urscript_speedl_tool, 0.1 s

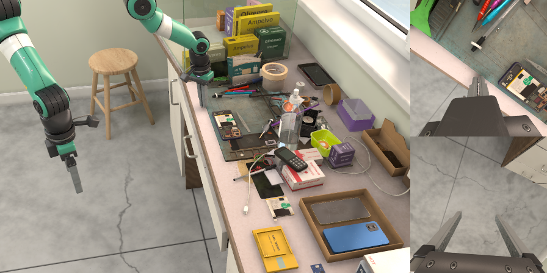R -333 760 742, 2 100 0, 48 -1 -88, 80. L 8 835 1200, 8 100 2, 82 -6 -57, 3. Base. Camera 1616, 1 64 77, 100 -2 0

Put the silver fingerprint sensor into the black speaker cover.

speedl(in_tool([0.000, 0.000, 0.000, 0.00, 0.00, 0.00]), a=5) # right
rq_move(0) # right
speedl(in_tool([0.015, 0.006, 0.001, -0.02, 0.11, 0.84]), a=5) # left
rq_move(236) # left
set_base([0.000, 0.000, 0.00])
